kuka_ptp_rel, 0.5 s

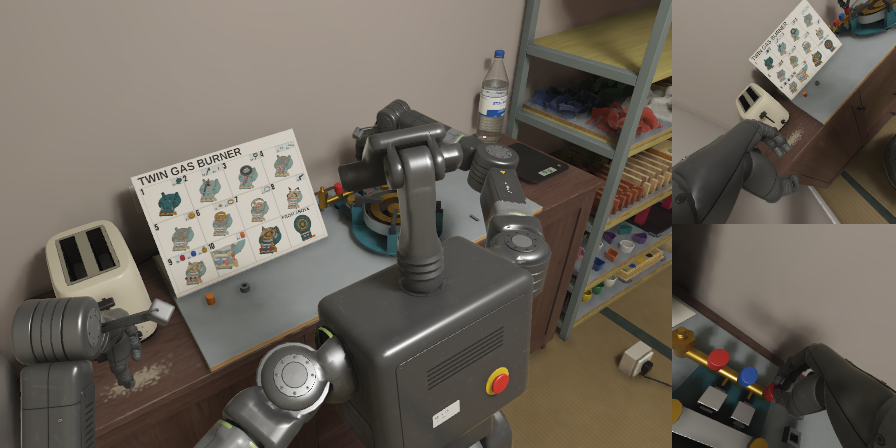R joints 99 42 -81 57 75 -62 16, 713 -357 106, 0 0 -100, 100 0 0, 3, tips 15 37 124, 24 56 125, 6 55 125, -10 40 66, -21 40 60. L joints 124 114 -56 130 118 -102 10, 216 408 258, 0 0 -100, -97 26 0, 34, tips 15 -23 124, 23 -71 126, 6 -71 126, -10 -40 66, -22 -39 60. Torso joints 186. Base. Camera -366 374 847, 71 -40 -59, -53 -85 -5

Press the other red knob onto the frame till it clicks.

R: PTP_REL {A1 -1.74, A2 0.04, A3 0.19, A4 -0.15, A5 -0.15, A6 1.58, A7 -0.58}
R: GRIP(2.9)
R: SET_middle({middle_x 0.0, middle_y 1.0, middle_z -0.4})
R: SET_little({little_x -0.2, little_y -1.2, little_z 0.0})
L: PTP_REL {A1 -0.08, A2 -0.19, A3 0.02, A4 -0.01, A5 -0.07, A6 0.03, A7 0.14}
